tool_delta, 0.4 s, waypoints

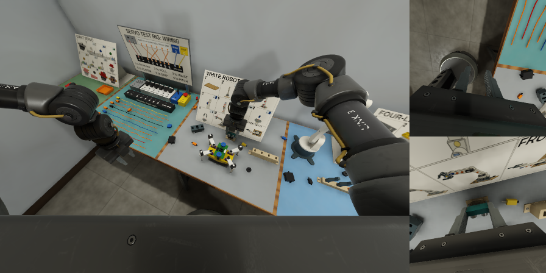R 154 627 458, 0 100 0, 91 0 -42, 45. L -325 526 256, 0 100 -1, 47 0 88, 32. Base. Head 0 55. Camera 1471, 0 82 57, 100 0 0

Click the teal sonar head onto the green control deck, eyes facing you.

R497500442500500500490 L500500500 B500500500
